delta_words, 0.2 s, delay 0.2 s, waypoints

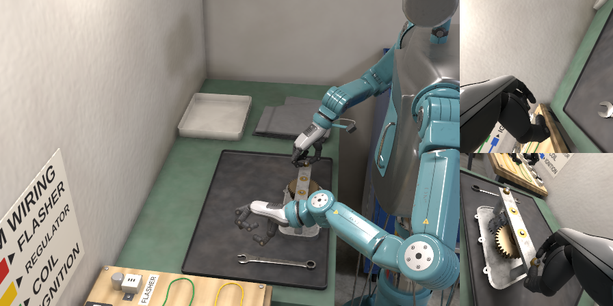R 209 983 1393, 0 100 0, -92 0 -40, 11, tips 17 29 106, 17 65 108, 7 44 74. L 15 934 1026, -55 83 -8, 76 46 -45, 17, tips 17 -25 106, 17 -69 107, 6 -44 74. Base. Camera 1089, -1 56 83, 100 3 0

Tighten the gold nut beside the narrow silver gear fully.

R left 3 up 27 near 10 tipaway 0 open 2t500498500i500502500m500500500 L right 0 close 1t500500500i500500500m500500500 B500500500
